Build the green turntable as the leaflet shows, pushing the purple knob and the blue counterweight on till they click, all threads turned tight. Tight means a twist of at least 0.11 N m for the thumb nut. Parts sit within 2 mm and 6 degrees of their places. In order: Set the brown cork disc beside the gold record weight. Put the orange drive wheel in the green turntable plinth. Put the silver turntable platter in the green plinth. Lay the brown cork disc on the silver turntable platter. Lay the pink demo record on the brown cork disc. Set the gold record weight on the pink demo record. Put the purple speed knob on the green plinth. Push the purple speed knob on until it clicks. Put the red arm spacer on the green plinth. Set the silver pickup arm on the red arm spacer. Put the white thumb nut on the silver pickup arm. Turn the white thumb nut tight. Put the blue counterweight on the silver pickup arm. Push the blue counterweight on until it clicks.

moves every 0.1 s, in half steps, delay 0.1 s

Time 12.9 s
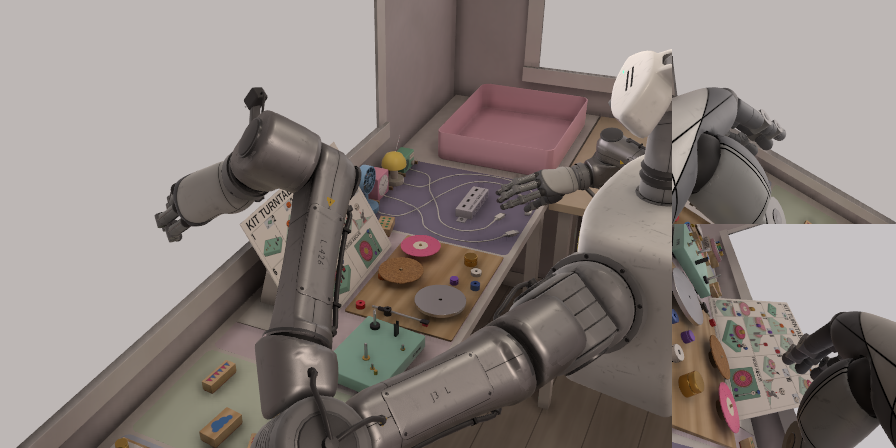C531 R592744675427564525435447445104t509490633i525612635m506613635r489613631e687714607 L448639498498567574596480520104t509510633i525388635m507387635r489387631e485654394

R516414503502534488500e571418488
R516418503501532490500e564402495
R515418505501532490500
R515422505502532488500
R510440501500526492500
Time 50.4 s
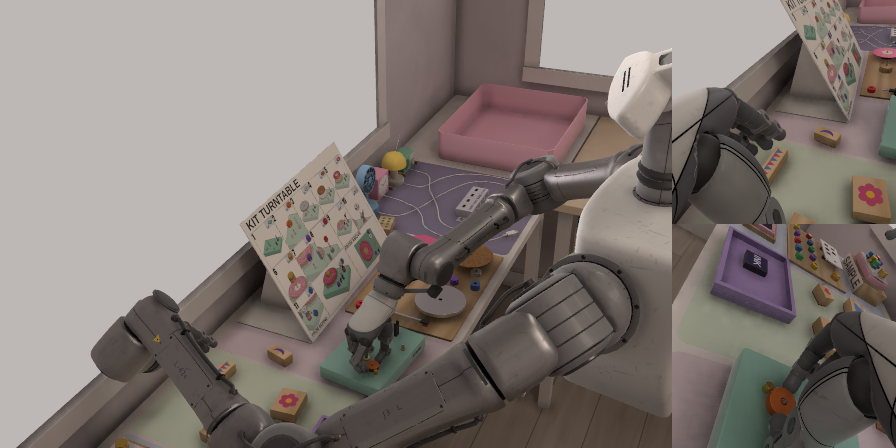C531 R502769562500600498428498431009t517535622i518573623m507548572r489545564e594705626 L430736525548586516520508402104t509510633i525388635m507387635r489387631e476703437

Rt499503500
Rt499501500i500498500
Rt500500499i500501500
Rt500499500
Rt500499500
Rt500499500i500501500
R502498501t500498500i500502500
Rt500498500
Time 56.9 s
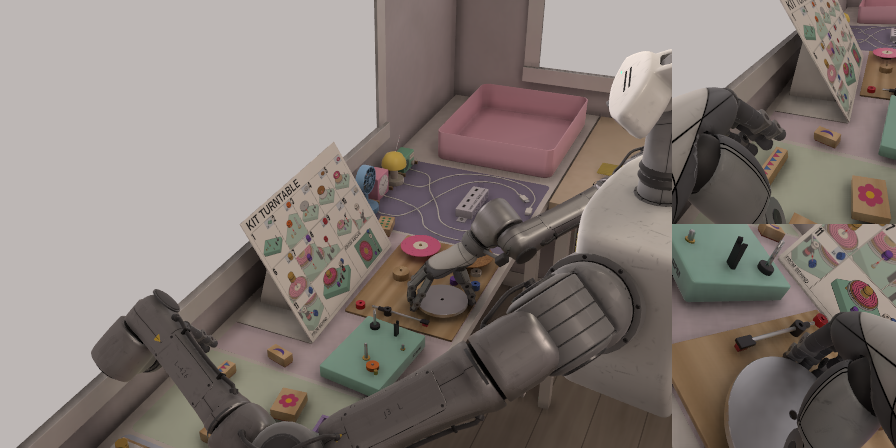C531 R541773617495600500400495496104t508480629i525614634m506612634r489610631e654703632 L430736525548586516520507402104t509510633i525388635m507387635r489387631e476703437

Rt500534504i499476503m500484501r500495501
Rt500531503i499477502r500496501
Rt499530502i499475501m500485500
Rt499527502m500483500r500495501
Rt499527502
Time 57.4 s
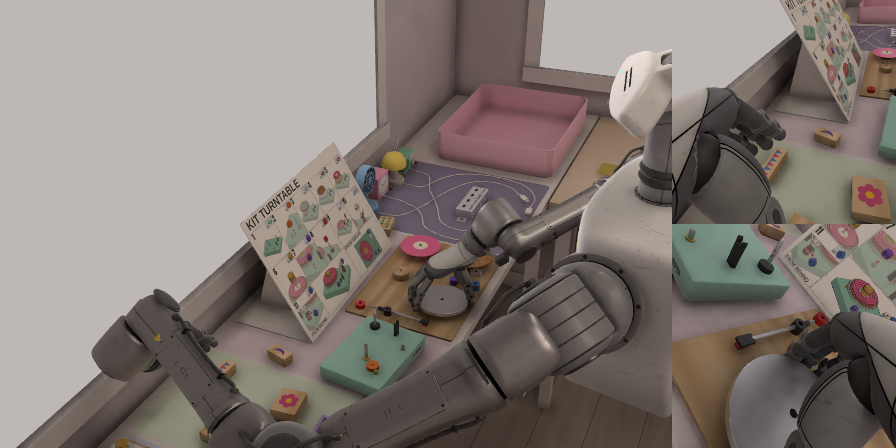C531 R542773617496600500400496496104t509488632i526609635m507611635r489610632e654703632 L430736525548586516520507402104t509510633i525388635m507387635r489387631e476703437

Rt498526502
Rt498526502
Rt498526502i497475503
Rt498526502
R503498499t498526502r501494501
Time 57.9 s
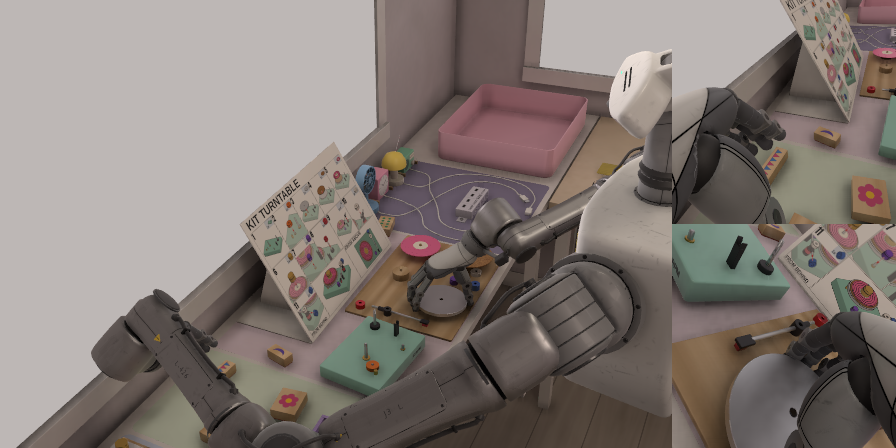C531 R542773617495600500400495496104t509488632i526610634m507612635r488610632e654703632 L430736525548586516520508402104t509510633i525388635m507387635r489387631e476703437

R503496499t498526502
R502492501t498525502
R500490500t497525502
R501486498t497525502
R503486499t497525502
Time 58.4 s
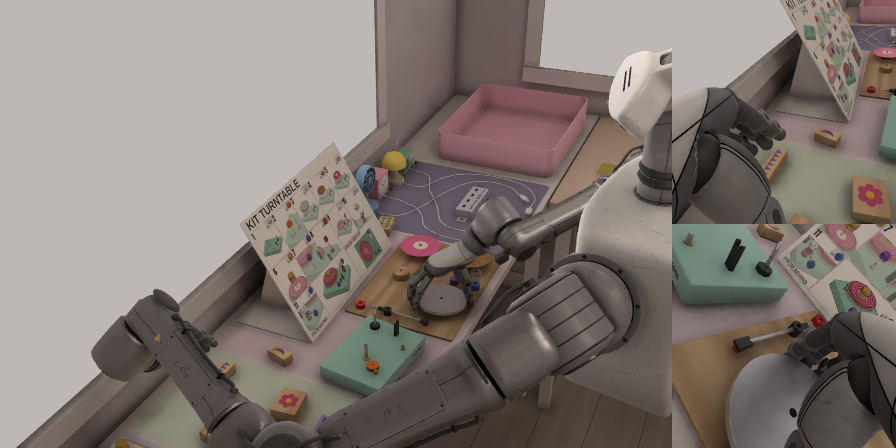C531 R542772617495600500400495496104t509488632i526610634m507612635r489610632e654702632 L430736525548586516520507402104t509510633i525388635m507387635r489387631e476703437

Rt497525502i498474503
R501492498t497525502
R501494498t497525502
Rt497524502
R501494498t496524502r501494501
R497478491t496524502i497473503
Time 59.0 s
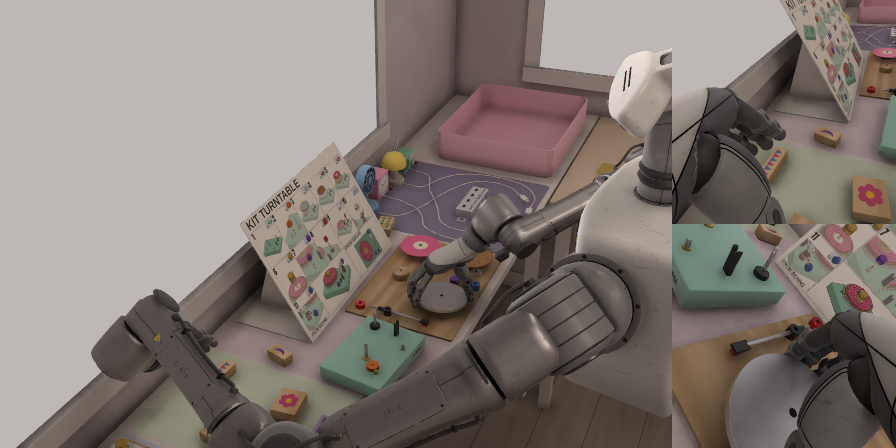C531 R542770617495600500400495496104t509488632i526610634m507612635r489610632e654701633 L430736525548586516520507402104t509510633i525388635m507387635r489387631e476703437

R487462481500502500500t496524502
R470454461t496524502
R455452442t496524502r502494501
R447454433t496524502
R443458428t496524502
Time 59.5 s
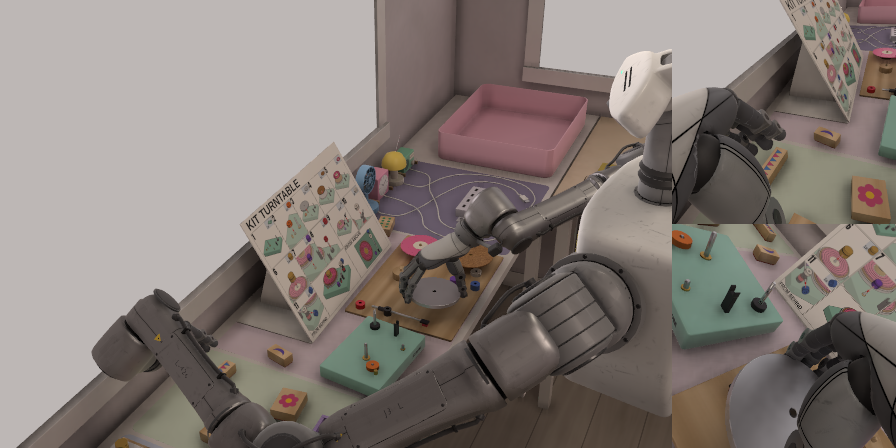C531 R535762609495600500400495497104t509488632i526610635m507612635r489610632e648703634 L430736525548586516520507402104t509510633i525388635m507387635r489387631e476703437

R442464425t495523502
R442468425t495523502
R442470425499502502500t495523502
R440474425t495523502
R440480423t495523501e403522470
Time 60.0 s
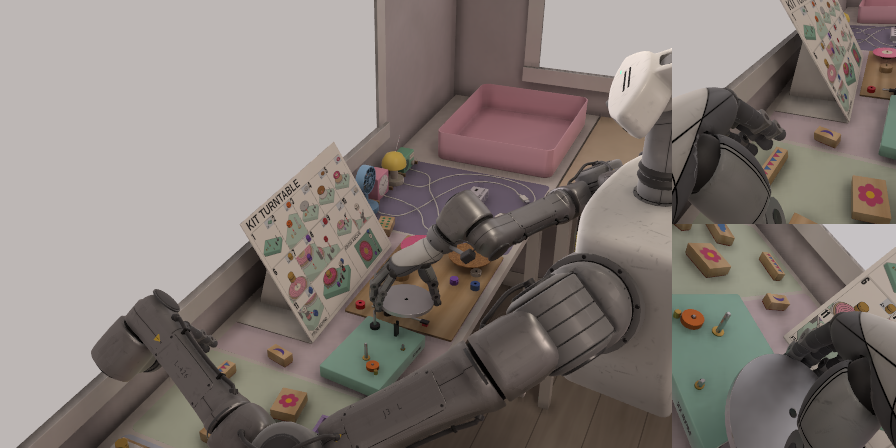C531 R519753590495600500400495498104t508488632i526609635m507612635r489610632e626712630 L430736525548586516520507402104t509510633i525388635m507387635r489387631e476703437

R442488423500500500500t495523501e406518465
R443498428t495522501r501493501e414522459
R449506434t495522501e426524456
R465514451t494522501i497472503e450520466
R480516471t494522501e474514475
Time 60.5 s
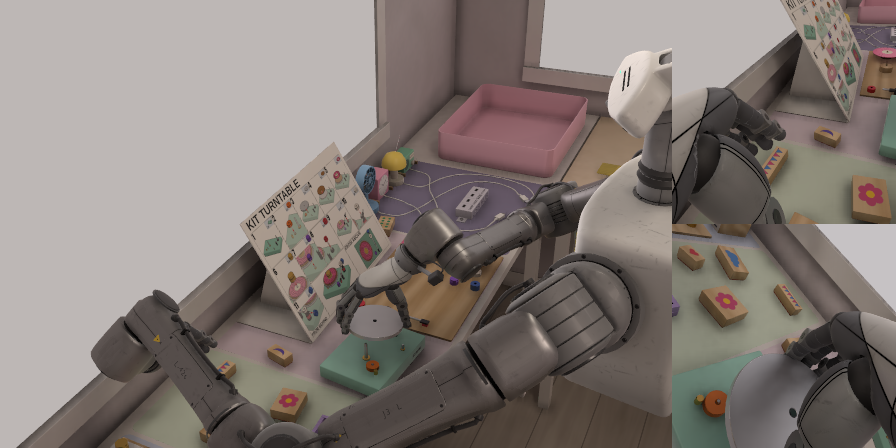C531 R502752570496600500400496498104t509488632i526610635m507612635r489610632e602718620 L430737525548586516520507402104t509510633i525388635m507387635r489387631e476703437

R493508489t494522501e489508488
R501500498t494521501e497502497
R504498501t494521501e498500499
Rt494521501e498498499
Rt494521501
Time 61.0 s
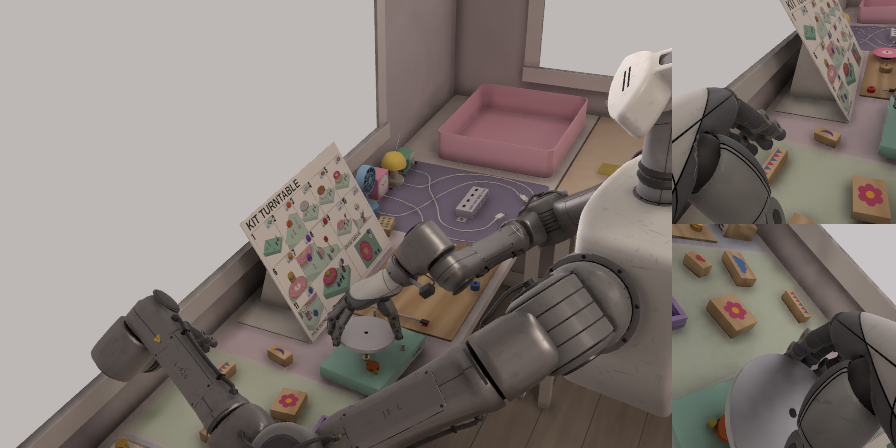C531 R499754566495600500400495498104t509488632i526610635m507612635r489610632e599721617 L430736525548586516520508402104t509510633i525388635m507387635r489387631e476703437

R504496501500502500500t494521501
R502498501t493521501m500481501
R500504500499500502500t493521501
R499510502t493521501r502493501
R501512503t493521501
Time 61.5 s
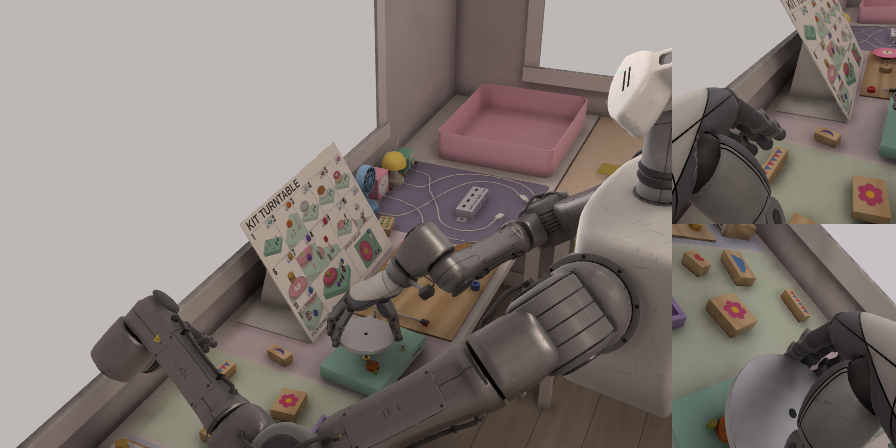C531 R499755566495600500400495499104t509488632i526609635m507612635r489610632e599721616 L430736525548586516520508402104t509510633i525388635m507387635r489387631e476703437

R502512501t493521501
Rt493521501
Rt494521501r501493501
Rt499525501i498482501m499489500r499498500
Rt499519500i499486500r498499500
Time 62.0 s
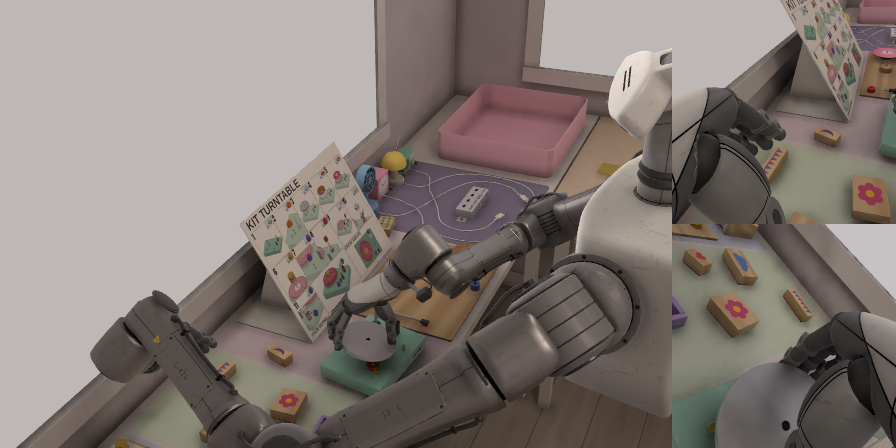C531 R498756565496600500400496498089t510497634i525601637m507603636r490604632e598721616 L430736525548586516520508402104t509510633i525388635m507387635r489387631e476703437

Rt498509500i499491500m500496499r499500499
R507510504t498501499i499495500m500497499r499500500
R505510506t498496499i499497501m500498500
Rt498493498i499498501m499498500
R505508504t498491498i499499500m499499500r500501499
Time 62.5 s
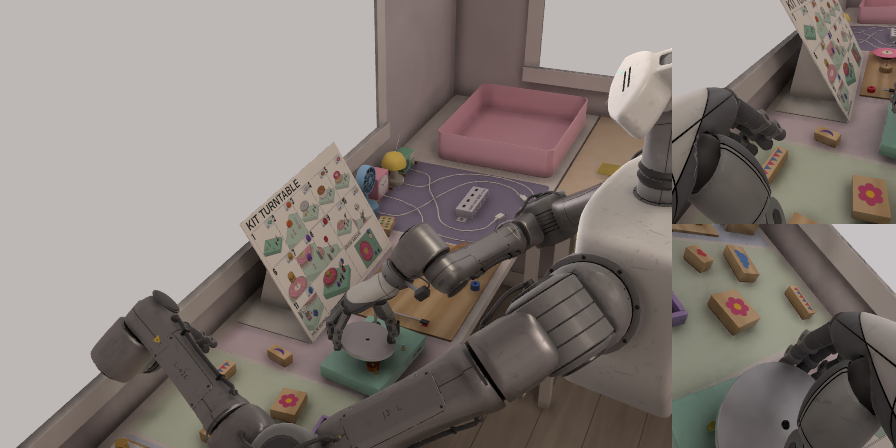C531 R498756566498600500400498498091t510497633i526603636m507606636r488605632e597720616 L430736525548586516520508402104t509510633i525388635m507387635r489387631e476703437

R506508500t498492498i499500500
R507504498t499500500i499497500m500498500
R508504496t499513502i499491501m500494500r500497500
R509504499t499525503i499484501m500491500r500495501
R510504501t499526502i499483501m500490500r500494501
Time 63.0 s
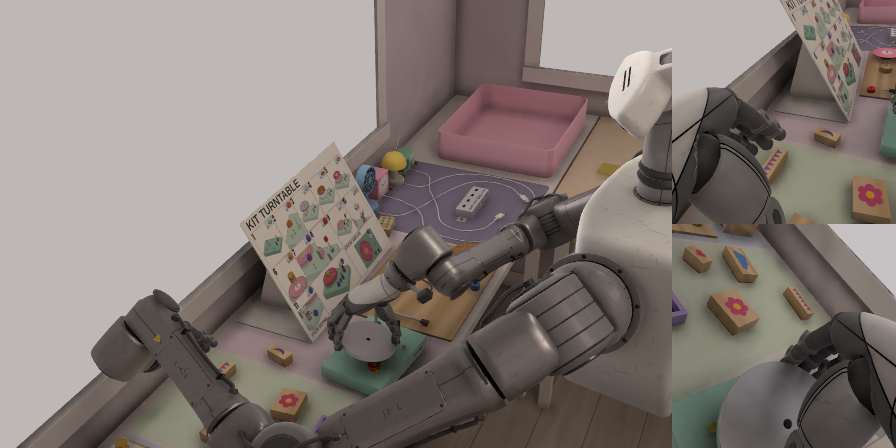C531 R499757566496600500400496499096t509492632i525603636m506605635r488605631e599722616 L430736525548586516520508402104t509510633i525388635m507387635r489387631e476703437

R509504505t500527503i498475499m500482499
R506504506t500522504i498481499m500485499r500497500
R505506506t500516504i498486500m500488499r500498500
R505506506t500511503i499491500m500492500r500499500
R503508505t500507502i499494500m500494500
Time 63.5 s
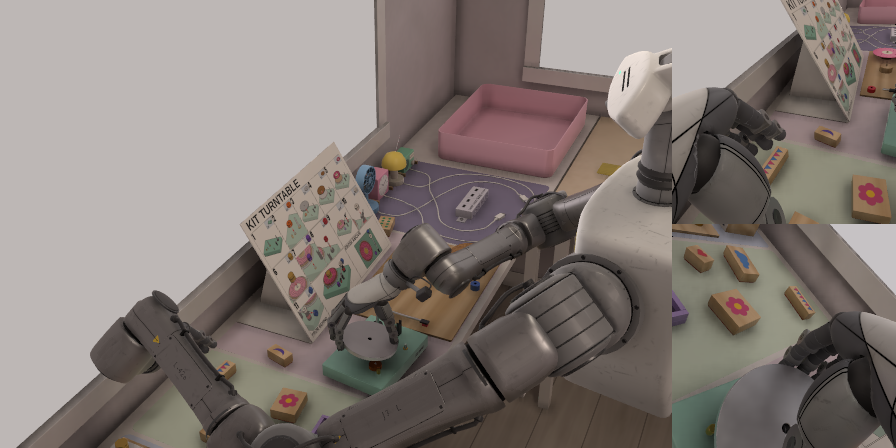C531 R498756566497600500400497498090t509493634i526598635m507601635r488602632e598721616 L430736525548586516520508402104t509510633i525388635m507387635r489387631e476703437

Rt500505501i499495500
R506506502t500504501i499496500m500495500
R508506500t500503501i499497501m500496500
Rt500503501
Rt500503501i499498500
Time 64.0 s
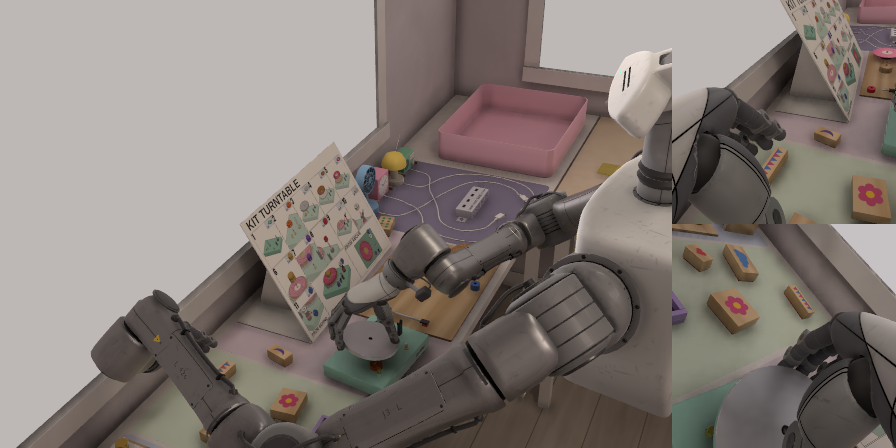C531 R498757566497600500400497499091t509491633i526598636m507600636r488602632e598721616 L430736525548586516520508402104t509510633i525388635m507387635r489387631e476703437

Rt500504501i499497500
Rt500509502i499495500m499495499
R506502500t500507502i499496500m500496499
R506492500t500506501i499497500
R504482501t500504501m500497500
R504482501t500503501i500498500
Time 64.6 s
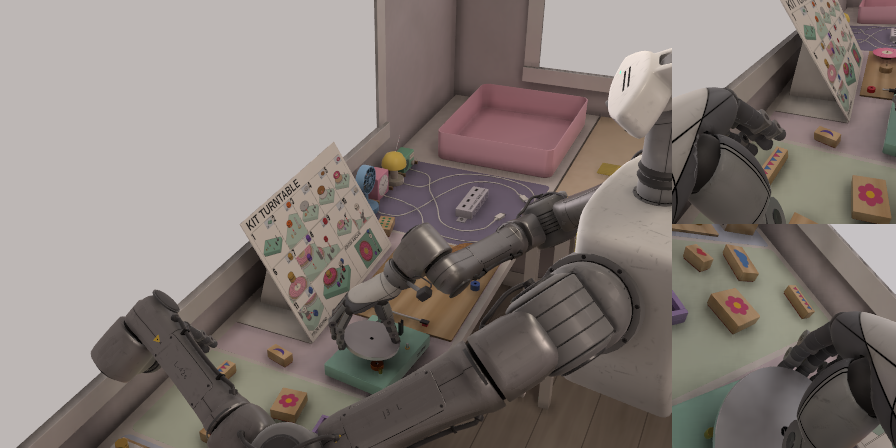C531 R499756566497600500400497499091t509491633i525597636m507599636r488602632e598721616 L430736525548586516520508402104t509510633i525388635m507387635r489387631e476703437

R504492499t500498500i500504500m500503500r500503500
Rt500502500i500511500m500508500r500505500
Rm500509499
Ri500505500m500504500
Rt500500499
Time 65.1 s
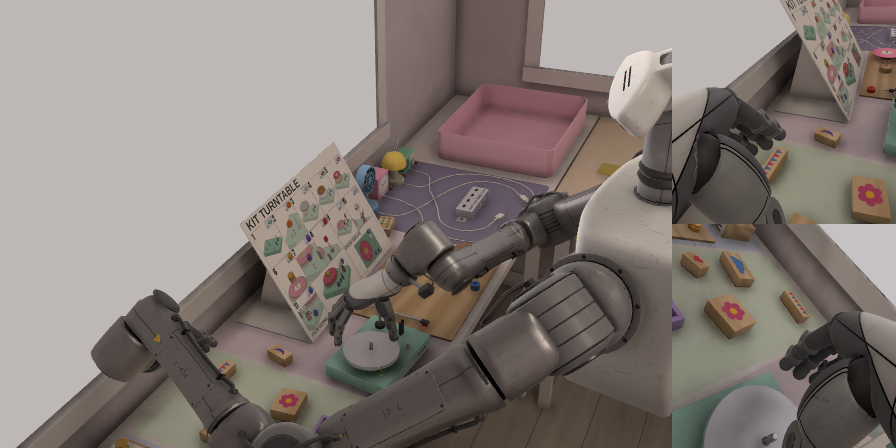C531 R499754566495600500400495499094t510496635i525606636m507606635r488606632e599721616 L430736525548586516520508402104t509510633i525388635m507387635r489387631e476703437

Ri500499500m500498500
hold
hold
R502486501
R502476501
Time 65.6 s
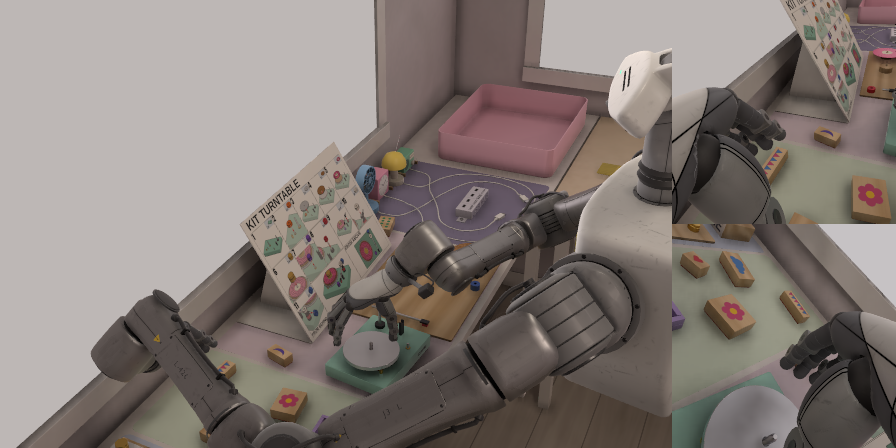C531 R499754566495600500400495499093t510496634i525606636m507606635r488606632e599721616 L430736525548586516520508402104t509510633i525388635m507387635r489387631e476703437

R504482501
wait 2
R502498501
hold
Ri500501500m500501500r500498500
Rt500498500i500503500m500502500r499480498
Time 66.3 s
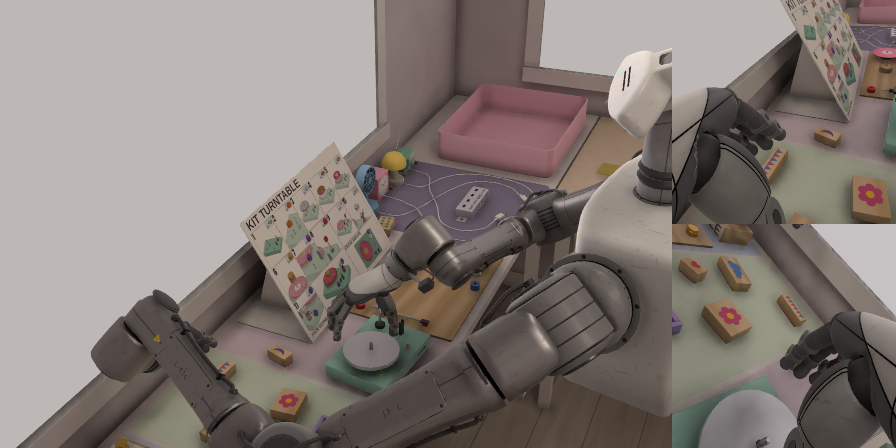C531 R499751566495600500400495499093t510496634i525606636m507606635r488606632e598720617 L430736525548586516520508402104t509510633i525388635m507387635r489387631e476703437

Rt499495500i501504500m500505500r499449480
Rt499495500i501504500m500506500r500443454
Rt499497499i500503499r502463448
hold
hold
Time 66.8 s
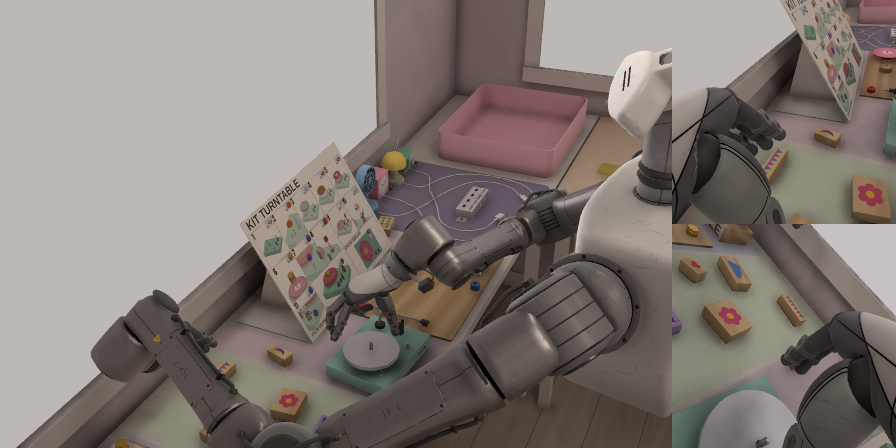C531 R499751566495600500400495499104t509491633i525609636m507612635r489543581e598720617 L430736525548586516520508402104t509510633i525388635m507387635r489387631e476703437

Rt500499500r500500494
R504496501t501505501i501503499m500498500
R509490511501496496500t501509501i501500499m500495500r500501497
R515486526500494492500t502511501i501496499m500491500
R523486541500490487500t502510500i500494499m500490500
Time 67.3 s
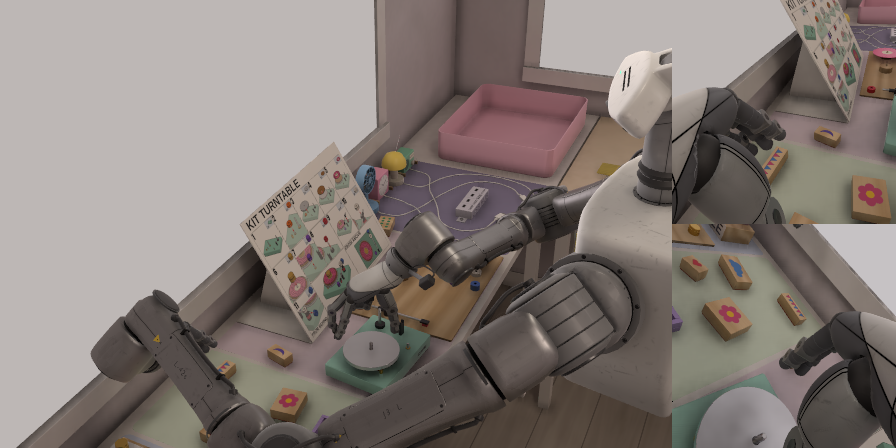C531 R500750568497600500400497497094t510497634i525605637m507609635r489543572e598719618 L430736525548586516520508402104t509510633i525388635m507387635r489387631e476703437

R531490554501488484500t502510500m500489500
R535494561502488482500t502510500i500495499m500490500
R537498564502488482500t502511500i500493500m500489500
R537500564501486484500t502511500i500491500m500489500
R537500564503488484500t502510500i500490500m500489500
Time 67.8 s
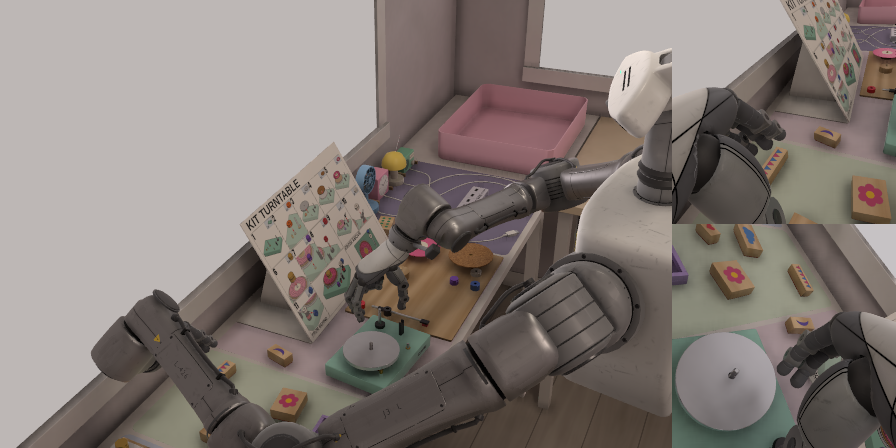C531 R509749583512599502402512486064t513514634i525595636m507591635r489544572e604707628 L430736525548586516520508402104t509510633i525388635m507387635r489387631e476703437

R539502564503488484500t501509500i500489500m500490500
R539504564503488484500t501508500i500489500m500490500
R537504564505490485500t501508500i500489500m500489500
R537506564505490485500t501509500i500489500m500490500
R539506564505488485500t500502500i500494500m500495500
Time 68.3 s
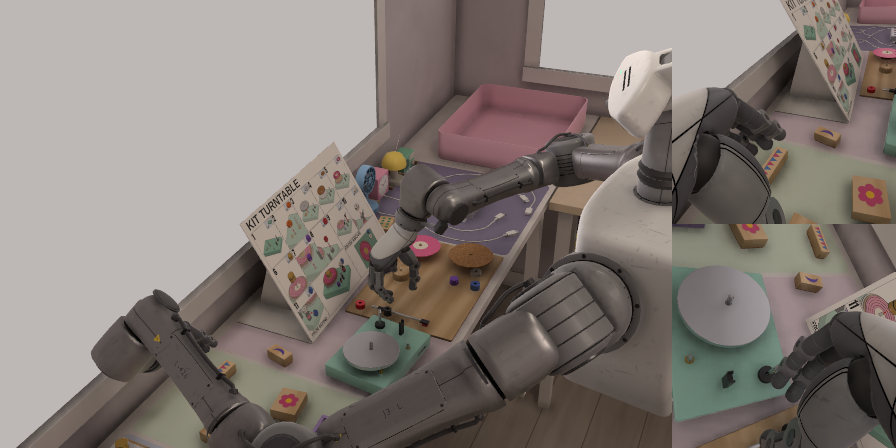C531 R519750601526596507407527476033t515527634i525578636m507574635r489544571e611696636 L430736525548586516520508402104t509510633i525388635m507387635r489387631e476703437

R537506562505488485500t500502500i500494500m500497500
R537508562505490485500t500502499i500497499m500498499
R537508562505490485500t501512497i499493498m500494498r500500498
R537510562506490487500t500501500i500498500m500499500r500499500
R537510564506488487500t500503500i500498500m500498500r500500499e510476509
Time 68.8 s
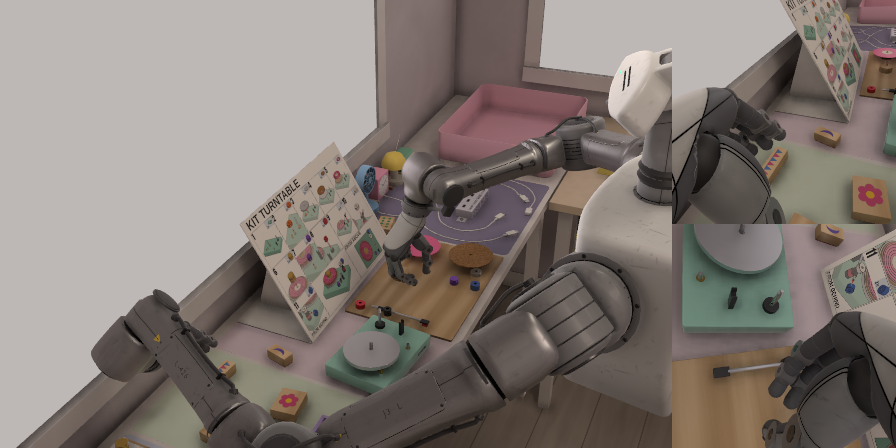C531 R530752618538591514414540468015t516536633i525568634m507567634r489544571e617689640 L430736525548586516520508402104t509510633i525388635m507387635r489387631e476703437

R539510562506488487500t501512496i499493498m500494498r500500498
R539510562507490485500t500499500i500499500m500501500r500500501
R538512560507490485500t499494502i501503501m500504501
R537514562508490488500
R538516560508490488500
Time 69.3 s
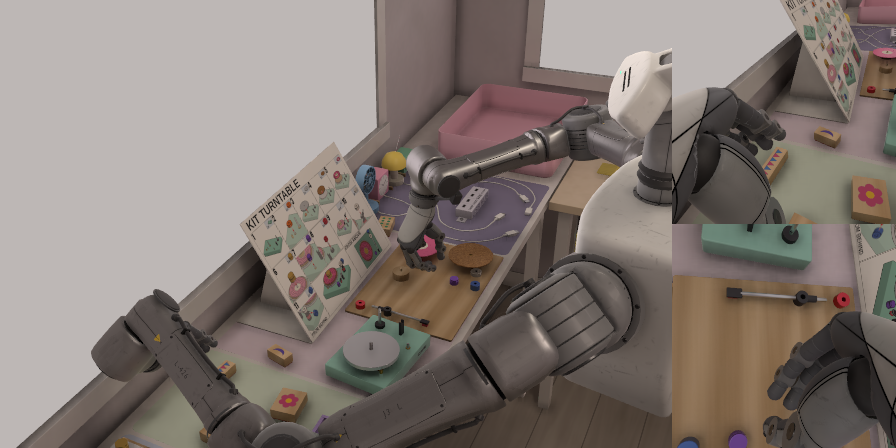C531 R540756636547585523424553462017t516534634i525568635m507568635r489543571e620684642 L430736525548586516520508402104t509510633i525388635m507387635r489387631e476703437

R536516559508490488500
R531516554507490490500
R528516544505492491500
R523512532504494493500
R516508522
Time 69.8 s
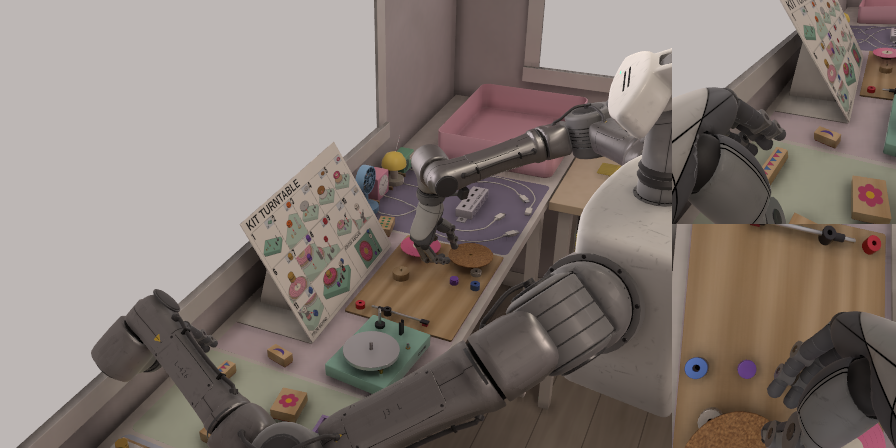C531 R549760651553579532433562459020t516532634i526569635m507569635r489543572e622683642 L430736525548586516520507402104t509510633i525388635m507387635r489387631e476703437

R507504511
hold
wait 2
R503498499
R503502499
R506524500
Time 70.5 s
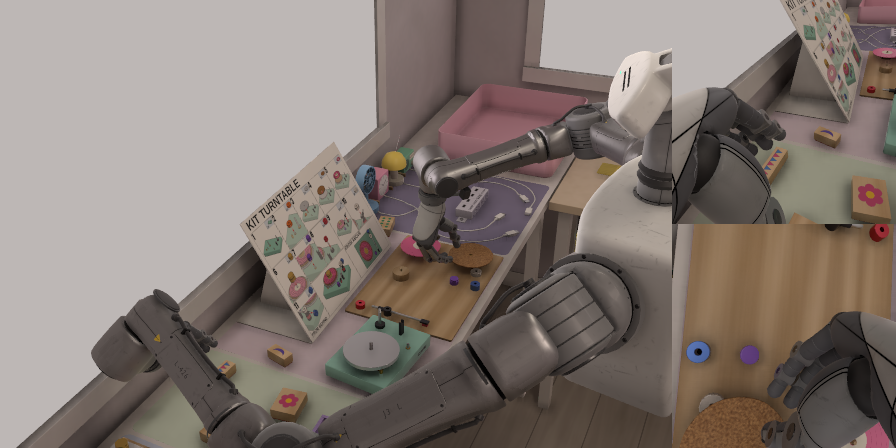C531 R550761653553578533434563459020t516532634i526569635m507569635r489543572e623683642 L430736525548586516520507402104t509510633i525388635m507387635r489387631e476703437

R510542501
R519536508
R523520513503498499500
R522506511504498495500
R515496507507500490500
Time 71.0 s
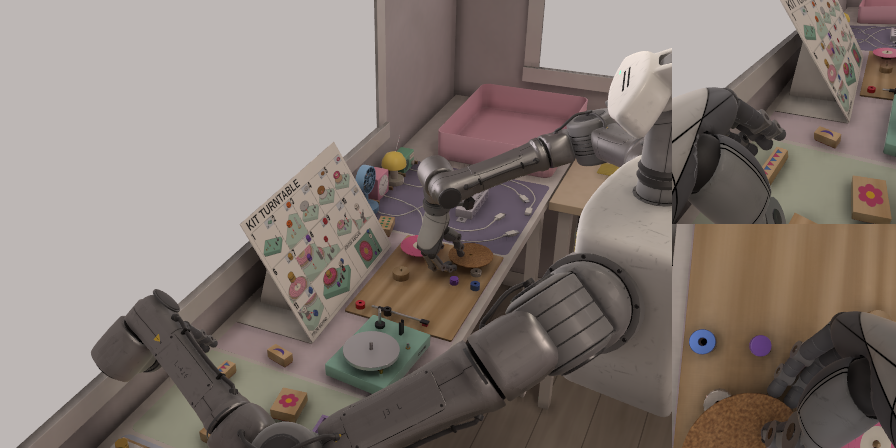C531 R553769655554577534434563459020t516532634i526569635m507569635r489543572e624687641 L430736525548586516520507402104t509510633i525388635m507387635r489387631e476703437

R504492501512500483500
R497492495517500474500
R495490494518500470500
R495490494520500470500
R495490494520500470500e432506483
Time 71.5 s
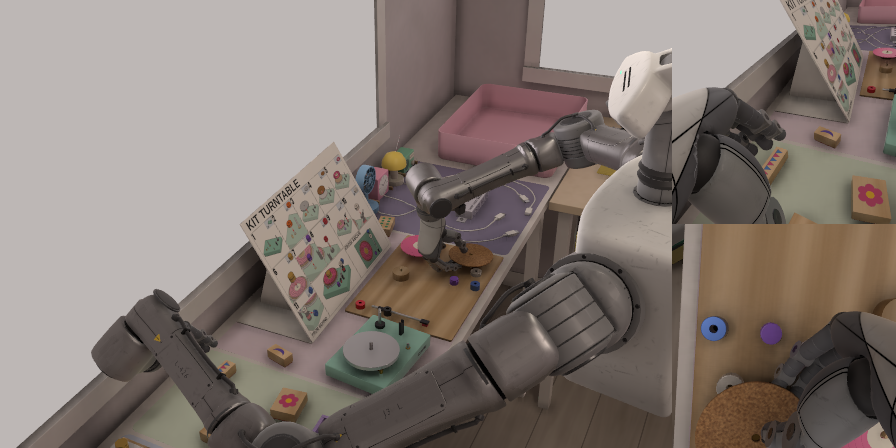C531 R555767656567562541448579467021t516532634i526569635m507569635r489543572e615687640 L430736525548586516520507402104t509510633i525388635m507387635r489387631e476703437

R495492494520500470500e431504481
R497492497516500476500
R497494497512500483500
R501496498507500492500
hold
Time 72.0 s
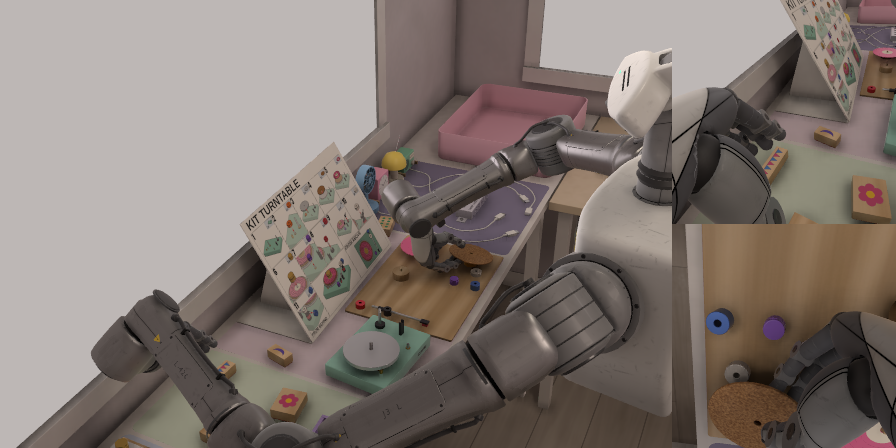C531 R554765655579537549468593480021t516532634i526569635m507569635r489543572e601688636 L430736525548586516520507402104t509510633i525388635m507387635r489387631e476703437

hold
Rt500503500i500499500m500499500
Rt501506500i500495500m500496500
hold
Rt501505500i500495500m500496500
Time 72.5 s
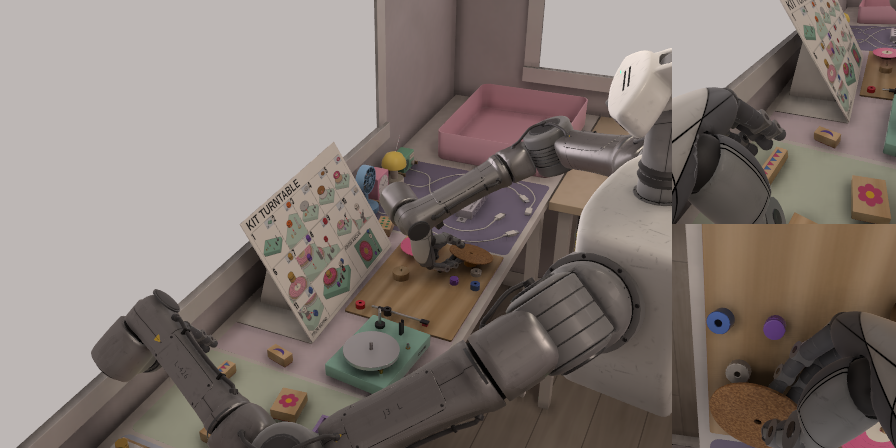C531 R554764655579536549469593481016t516535634i526567635m507568635r489543572e601688636 L430736525548586516520507402104t509510633i525388635m507387635r489387631e476703437

Rt501505500i500495500m500496500
Ri500495500m500496500
Rt501504500i500495500m500496500
Rt501504500i500495500m500496500
R503496499t500503500i500495500m500495500
